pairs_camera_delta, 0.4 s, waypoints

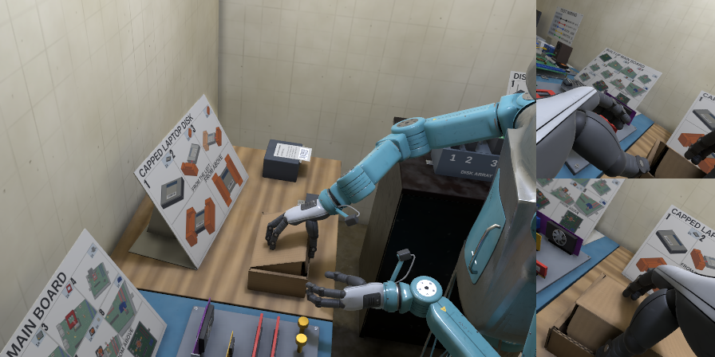R 57 169 1203, -21 89 40, -97 -23 2, 83, tips 15 -2 125, 21 92 126, 4 100 125. L 117 230 1104, -76 -19 63, 65 -26 71, 56, tips 15 -11 125, 21 -82 125, 4 -82 126. Base. Camera 939, 7 -80 -59

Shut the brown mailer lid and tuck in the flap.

R: position x=+33 y=-8 z=-19 rotation rx=+1.8 ry=-1.8 rz=+2.6 grip=-3 thumb thumb_x=+0 thumb_y=-1 thumb_z=-1 index index_x=+0 index_y=+4 index_z=-1 middle middle_x=+0 middle_y=-4 middle_z=+0 | L: position x=+0 y=+0 z=+0 grip=+1 thumb thumb_x=+0 thumb_y=+0 thumb_z=+0 middle middle_x=+0 middle_y=+0 middle_z=+0 | base forward=+0 left=+0 turn_left=+0.0
